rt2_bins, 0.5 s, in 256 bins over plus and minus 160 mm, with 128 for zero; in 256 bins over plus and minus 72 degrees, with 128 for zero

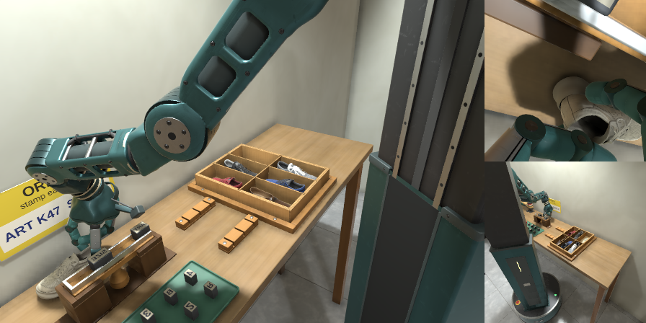R 485 -254 861, 22 2 -98, 80 56 19, 42, tips 0 30 107, 25 15 152, -25 15 152. Base. Camera 300 339 1356, -22 -84 -49, -96 28 -6

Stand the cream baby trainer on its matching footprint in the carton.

0 126 136 128 144 122 112 182 128 128 128 128 128 128 128 128 128 128 128 128
